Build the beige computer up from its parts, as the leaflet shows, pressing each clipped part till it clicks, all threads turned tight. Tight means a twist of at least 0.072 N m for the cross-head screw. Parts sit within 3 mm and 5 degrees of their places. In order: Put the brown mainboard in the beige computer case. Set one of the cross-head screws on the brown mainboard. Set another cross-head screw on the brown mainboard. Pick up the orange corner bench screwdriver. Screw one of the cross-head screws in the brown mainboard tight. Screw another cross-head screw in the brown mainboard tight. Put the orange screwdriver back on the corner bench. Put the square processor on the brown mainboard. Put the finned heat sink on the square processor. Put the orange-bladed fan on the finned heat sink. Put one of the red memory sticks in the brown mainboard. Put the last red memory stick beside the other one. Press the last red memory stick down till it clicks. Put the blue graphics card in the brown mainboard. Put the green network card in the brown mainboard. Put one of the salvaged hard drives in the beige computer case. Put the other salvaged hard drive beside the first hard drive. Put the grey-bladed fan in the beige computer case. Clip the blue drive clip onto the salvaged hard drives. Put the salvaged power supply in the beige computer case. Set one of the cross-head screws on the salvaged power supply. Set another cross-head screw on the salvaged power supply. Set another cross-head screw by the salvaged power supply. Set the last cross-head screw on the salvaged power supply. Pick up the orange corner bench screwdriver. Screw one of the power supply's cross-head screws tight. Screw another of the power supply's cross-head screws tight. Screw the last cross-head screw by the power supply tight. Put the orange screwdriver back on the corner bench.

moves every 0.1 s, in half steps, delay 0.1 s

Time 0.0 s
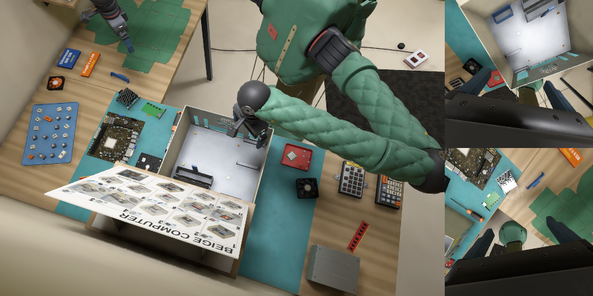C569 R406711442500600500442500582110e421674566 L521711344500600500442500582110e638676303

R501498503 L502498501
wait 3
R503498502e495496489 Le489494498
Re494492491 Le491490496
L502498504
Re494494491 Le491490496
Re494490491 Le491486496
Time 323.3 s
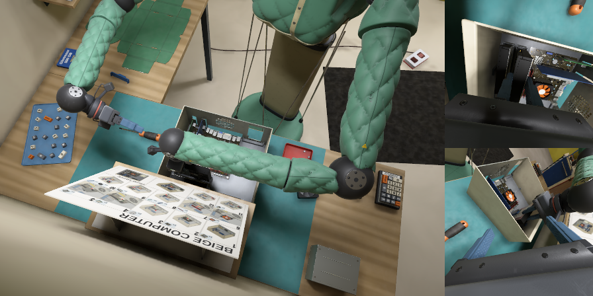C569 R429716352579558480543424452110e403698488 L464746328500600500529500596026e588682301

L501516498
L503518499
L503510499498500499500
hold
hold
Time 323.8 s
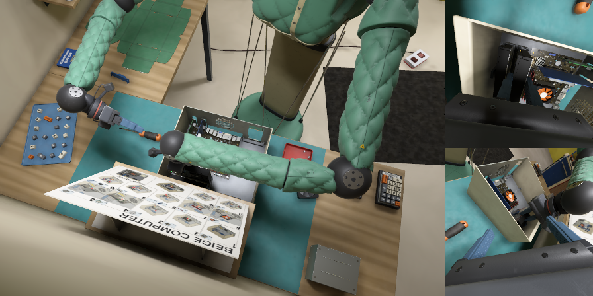C569 R429716351579558480543424452110e403698488 L464750327501600499528501596026e587684302

hold
hold
L504516501
L504536501
L503546499
L503542499
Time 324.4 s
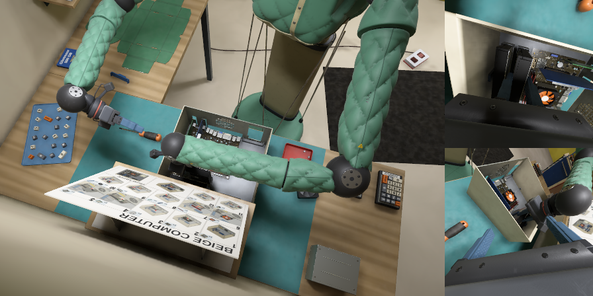C569 R429716352579558480543424452110e403698488 L464755328500600499528501596026e587686303

L504528501
L504514501
hold
hold
hold
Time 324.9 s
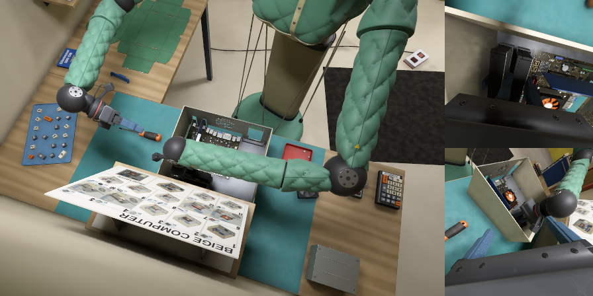C569 R429716351579558480543424452110e403698488 L464762328500600499528501596026e587689304

L502498501500500500510
L503498499500500500506
hold
hold
R522486503508512496485 L503480502
R556468507519532489500 L504448501e488478492
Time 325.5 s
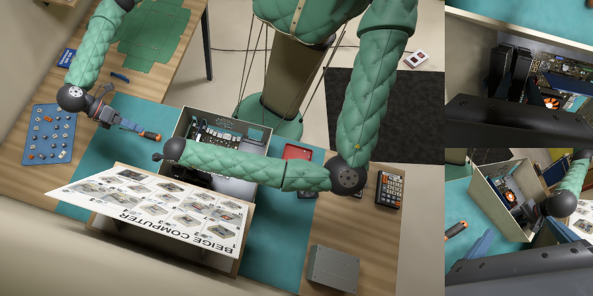C569 R429716352579558480543424452110e403698488 L464762327500600499528501596032e587689304

R583456510530548484500 L533432498500508500500e515466481
R591450511534554482500 L578440495500522500500
R594450511535554480500 L613456490500532500500
R594452511533554479500 L627460484501536498500
R591452508533554476500 L627462484501538498500
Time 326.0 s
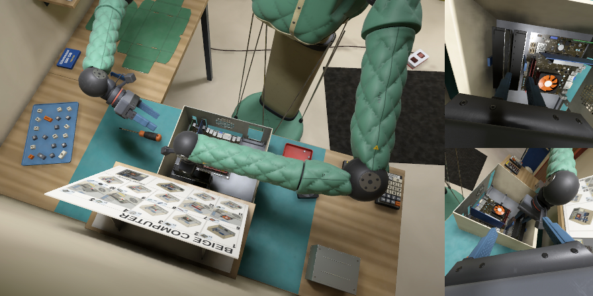C569 R448707354575554463508437423095e402697499 L477749326500600499541501591032e600681299

R586454508532554474500e493486517 L623464486501536498500e606460482
R587454511529552471500 L622466488501536498540
R586452512527550470500 L622466488501538498540
R588452513527550467500 L623468486501542498540
R583454510525548466500 L619476489503542499540
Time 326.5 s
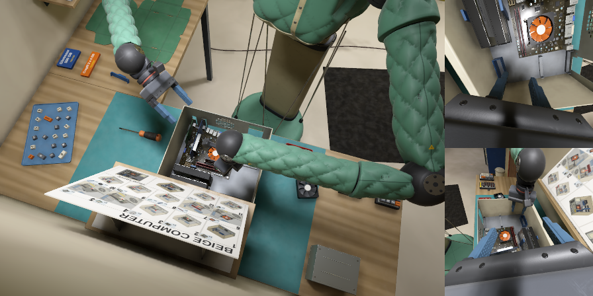C569 R471695356565551444456465417095e400693505 L509740323500600499569501572055e632671295

R580456511522546467500e516534477 L622484488501546498526
R576460508521544469500e525548466 L624494488501552498500
R565468508518538474500 L624504488500552500500
R542476506512526482500 L625520486500546500500
R522488507507512490500 L619538489501538498500
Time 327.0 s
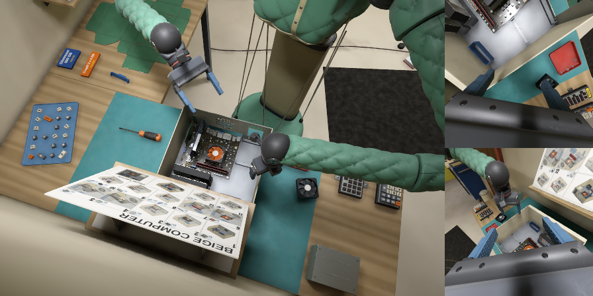C569 R491684358553547429421497439095e404700501 L541737319500600499593500536098e664660300

R507494504503504495500 L608556491501530498500e586478537
L598570491500522500500
L598578491500518500500
L595576492500516500500
L588570495500514500500
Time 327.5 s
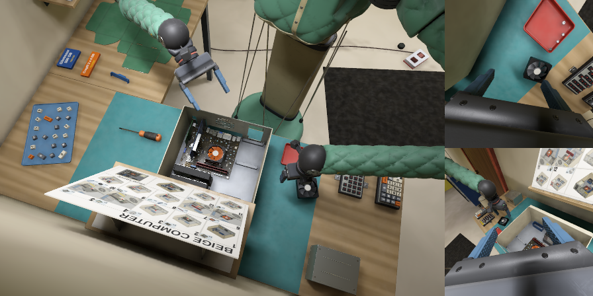C569 R493683358551547428417503444095e405702499 L569753316500600500599500511098e688655311

L570556497500510500500
L547536498498506499500
L524516500498504499500
R498498503 L508504503
hold
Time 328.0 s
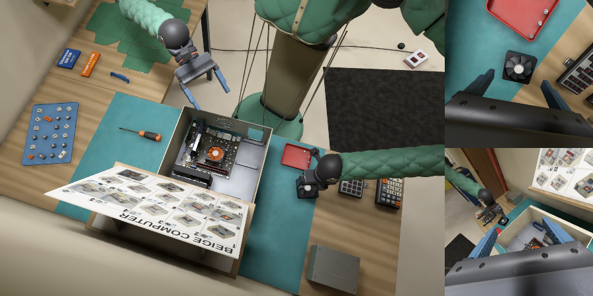C569 R494683358551547428417503444095e405702499 L586766314500600500600500502098e698654317

hold
hold
hold
hold
R498498506 L497498505
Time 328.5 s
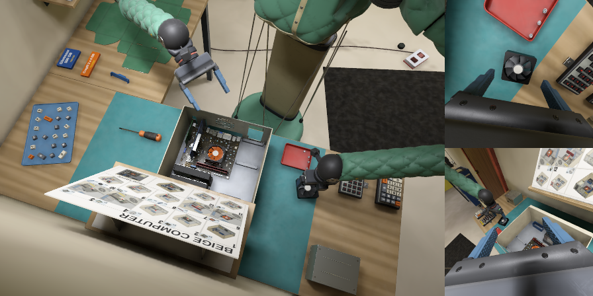C569 R493683358551547428417503444095e405702499 L586766314500600500600500502098e698654318

R497498508
L497496505
hold
hold
hold
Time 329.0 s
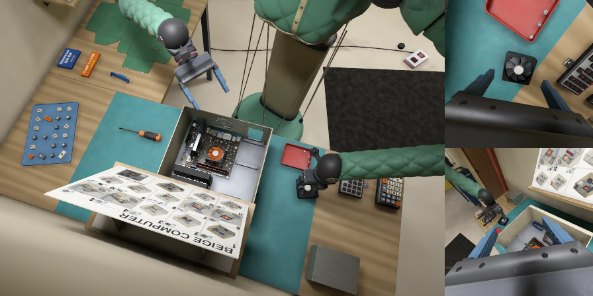C569 R493683359551547428417503444095e405702500 L585766314500600500600500502098e698654317

L500530500
L500562500502502501500
L499572502
L500560500
L499540502
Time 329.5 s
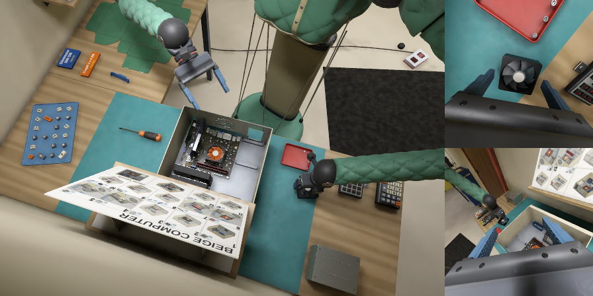C569 R493683359551547428417503444095e405702499 L585778314500600501600500501098e695658316

L501524503
L501510503
hold
hold
L501498503500500500460
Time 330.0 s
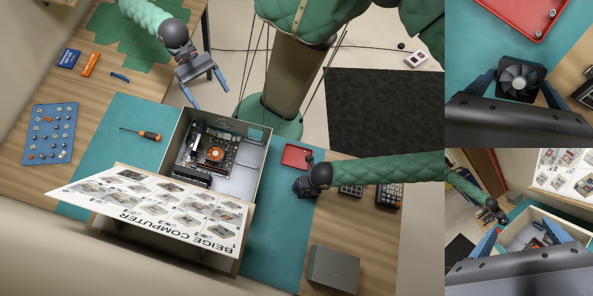C569 R493683359551547428417503444095e405702500 L585784314500600501600500501098e693662316

L499498502500500500460
L498498503498500499460e487502491
L499496504498500499460
L501496503500500500460
L501496503500500500490
L501496503500500500490
